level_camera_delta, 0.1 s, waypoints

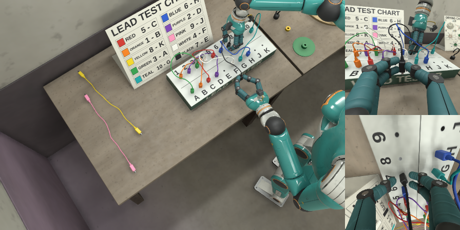R 234 1274 751, -11 98 -18, 52 -10 -85, 26, tips 0 -22 145, 12 21 147, -12 21 147. L 272 1239 567, -43 16 89, 90 0 43, 9, tips 0 13 144, 12 -14 146, -12 -13 146. Base. Camera 1351, 0 95 32, 100 0 0

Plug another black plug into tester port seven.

R502468502500500501501t500499500i500500499m500500500 L500500499500500500491t500492497i500506497m500508497 B500500500
